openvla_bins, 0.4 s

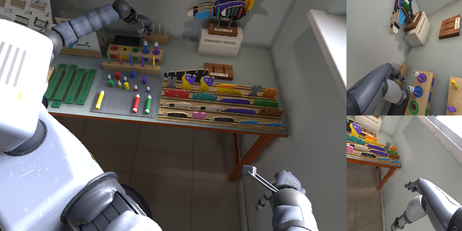R 281 221 663, -7 55 83, 69 -58 44, 96, tips 15 -12 123, 21 106 124, 4 106 125, -13 107 122, -28 104 102. L -139 -390 1128, -6 49 87, -72 58 -38, 7, tips 14 -32 124, 15 -62 126, 7 -45 63, -10 -43 56, -22 -42 51. Base. Camera 1649, 6 -55 -83

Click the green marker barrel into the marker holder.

128 128 128 128 128 128 255 128 128 128 128 128 128 128 128 128 128 128 128 128 128 128 137 183 92 119 149 175 31 129 129 129 128 126 128 128 129 134 128 130 134 128 130 132 128 128 128
